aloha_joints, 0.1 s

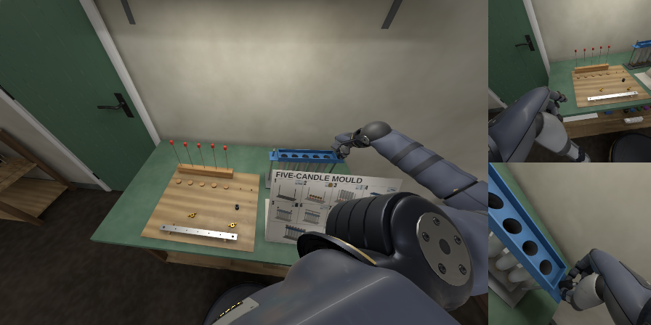R joints 117 126 -116 111 49 -60 17, 290 -668 205, -12 -24 -96, 89 -46 0, 4, tips 16 33 124, 16 59 126, 7 45 63, -10 43 56, -22 41 51. L joints 2 65 21 111 107 -87 1, 400 341 333, -25 -43 -87, -87 50 0, 72, tips 15 12 123, 16 -105 124, 6 -43 74, -10 -40 66, -22 -39 60. Torso joints 758. Base. Head -35 47. Camera 115 -46 689, 56 -39 -73, -57 -82 0
[0.035, 1.143, 0.371, 1.940, 1.866, -1.510, 0.015, 0.75, 0.015, 0.012, 0.123, 0.016, -0.105, 0.124, 0.006, -0.043, 0.074, -0.010, -0.040, 0.066, -0.022, -0.039, 0.060, 2.034, 2.194, -2.019, 1.932, 0.862, -1.053, 0.295, 0.04, 0.016, 0.033, 0.124, 0.016, 0.059, 0.126, 0.007, 0.045, 0.063, -0.010, 0.043, 0.056, -0.022, 0.041, 0.051, 0.758, 0.000, 0.000, 0.000, -0.609, 0.820]

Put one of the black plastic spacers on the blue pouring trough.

[0.036, 1.144, 0.369, 1.941, 1.866, -1.509, 0.015, 0.75, 0.015, 0.012, 0.123, 0.016, -0.106, 0.124, 0.006, -0.043, 0.074, -0.010, -0.040, 0.066, -0.022, -0.039, 0.060, 2.034, 2.194, -2.025, 1.930, 0.859, -1.047, 0.297, 0.00, 0.015, 0.036, 0.123, 0.016, 0.055, 0.125, 0.007, 0.044, 0.063, -0.010, 0.043, 0.056, -0.021, 0.041, 0.051, 0.758, 0.000, 0.000, 0.000, -0.608, 0.820]
